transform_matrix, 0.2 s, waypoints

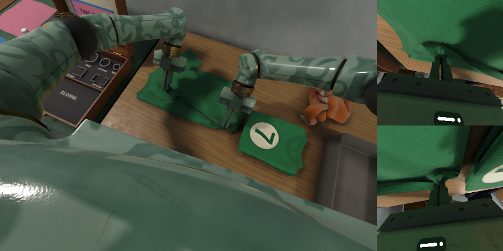R 366 -36 38, -62 4 -79, -6 -100 -1, 4. L 439 231 44, -58 4 -81, -6 -100 0, 5. Base. Head 20 69. Camera 124 19 554, 34 12 -93, 34 -94 0
right matrix: 0.785 -0.060 -0.617 0.366 -0.044 -0.998 0.041 -0.036 -0.618 -0.005 -0.786 0.038; gripper: 0.004
left matrix: 0.814 -0.058 -0.578 0.439 -0.044 -0.998 0.037 0.231 -0.580 -0.005 -0.815 0.044; gripper: 0.005
base: 0.000 0.000 0.000
head: 0.351 1.199

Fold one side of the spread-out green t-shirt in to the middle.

right matrix: 0.773 -0.060 -0.631 0.364 -0.045 -0.998 0.040 -0.036 -0.632 -0.002 -0.775 0.042; gripper: 0.000
left matrix: 0.807 -0.049 -0.588 0.435 -0.034 -0.999 0.036 0.232 -0.590 -0.009 -0.808 0.051; gripper: 0.007
